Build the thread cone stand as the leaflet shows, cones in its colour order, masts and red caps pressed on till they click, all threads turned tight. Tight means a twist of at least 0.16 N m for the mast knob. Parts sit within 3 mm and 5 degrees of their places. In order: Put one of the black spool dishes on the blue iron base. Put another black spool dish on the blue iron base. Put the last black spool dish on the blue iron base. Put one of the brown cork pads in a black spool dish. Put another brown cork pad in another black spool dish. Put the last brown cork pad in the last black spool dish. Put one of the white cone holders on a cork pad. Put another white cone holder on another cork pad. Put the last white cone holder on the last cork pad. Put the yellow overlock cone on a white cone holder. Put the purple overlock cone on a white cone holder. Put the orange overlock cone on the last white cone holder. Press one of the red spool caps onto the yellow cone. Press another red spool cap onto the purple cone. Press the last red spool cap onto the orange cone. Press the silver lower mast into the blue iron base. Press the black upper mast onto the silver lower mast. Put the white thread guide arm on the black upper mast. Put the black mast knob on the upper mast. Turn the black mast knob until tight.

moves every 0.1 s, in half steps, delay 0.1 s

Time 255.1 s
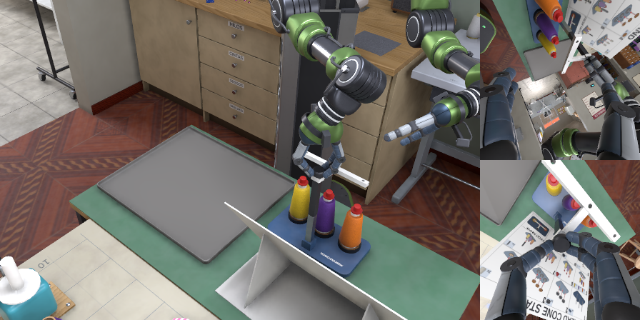C540 R542677456505600501600495492016t500483644i512517646m488515645e531616537 L587665472422562507452447430126t500575645i512426647m488426647e627642566

R498500504502554500500
hold
hold
hold
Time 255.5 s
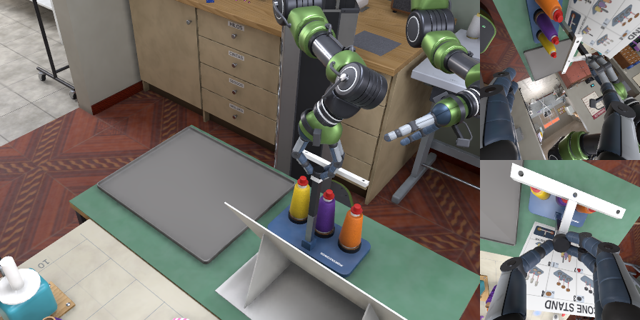C540 R541677456505600501595495469016t500483644i512517646m488515645e531611533 L587665472422562507452447430126t500575645i512426647m488426647e627642566

hold
hold
hold
hold
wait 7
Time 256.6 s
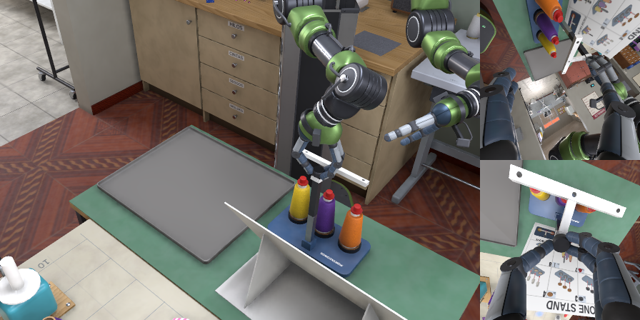C540 R541677456505600501595495469016t500483644i512517646m488516645e531611533 L587665472422562507452447430126t500575645i512426647m488426647e627642566

hold
hold
hold
hold
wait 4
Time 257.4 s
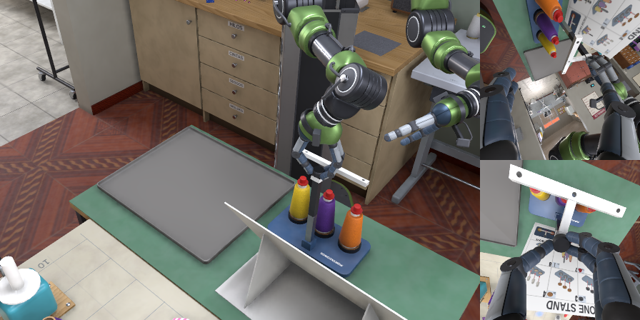C540 R541677456505600501595495469016t500483644i512517646m488516645e531611533 L587665472422562507452447430126t500575645i512426647m488426647e627642566

hold
hold
hold
hold
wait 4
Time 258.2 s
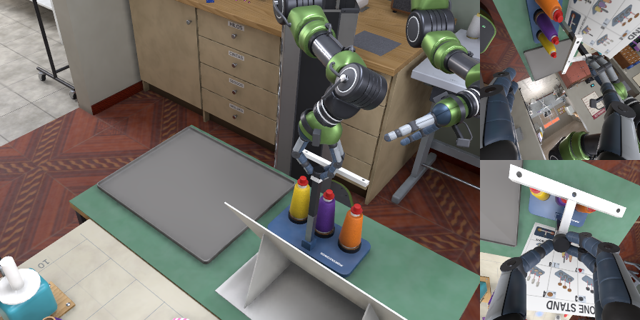C540 R541677456505600501595495469016t500483644i512517646m488516645e531611533 L587665472422562507452447430126t500575645i512426647m488426647e627642566

hold
R500496504499496506500t500515494i500485494m500487495
R502494504497488510500t500501500i500498500m500499500
R502494504497450510500t500499500i500501500m500501500
R500496502497408506500t500498500i500503500m500503500
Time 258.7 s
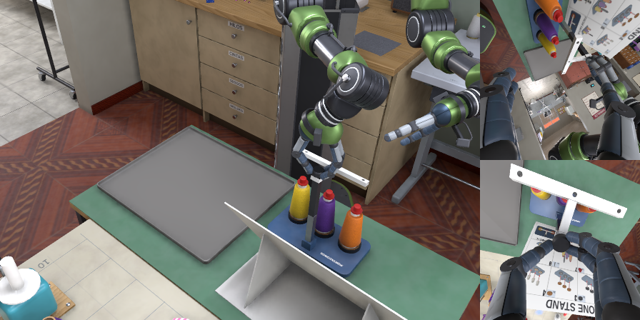C540 R542677456501600500597499476019t500481645i512518646m488516646e533612535 L587665471422562507452447430126t500575645i512426647m488426647e627642566

R498496502498374502500t500499499i500503500m500503500
R498496502498360500500
R498498502498356500500t500500499
R498498502498356500500
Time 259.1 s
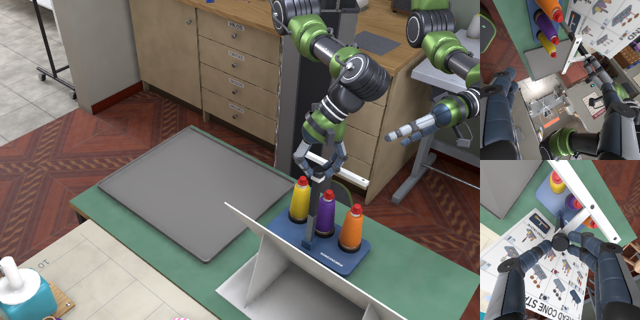C540 R542676456501600500592499539024t500479644i512521646m488519646e530626546 L587665472422562507452447430126t500575645i512426647m488426647e627642566

R498498502498356502500
R498498502498360502500
R498498500498372500500
R498498500498394498500
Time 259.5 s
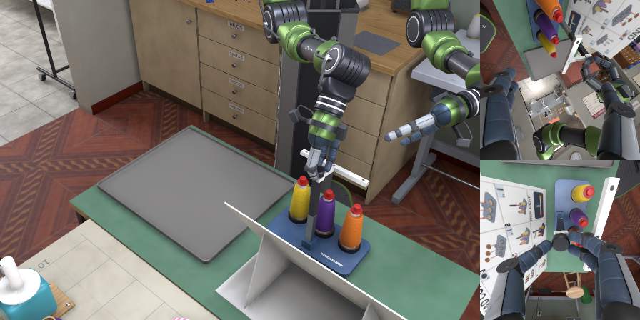C540 R542676456499600501536499593024t500479644i512521646m488519646e524634555 L587665472422562507452447430126t500575645i512426647m488426647e627642566

R500498500498430498500
R498498502498464498500
hold
hold
